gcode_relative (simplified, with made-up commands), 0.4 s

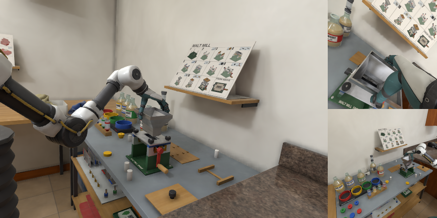R 627 -305 238, 15 -5 -99, 87 -47 15, 96, tips 16 -14 121, 22 114 119, 5 111 123, -12 112 119, -28 105 102. Base. Camera -179 -727 471, 89 40 -22, 43 -90 8

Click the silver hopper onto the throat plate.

G91 G1 X2.9 Y-3.6 Z-8.7 A2.4 B2.1 C0.5 S95.4
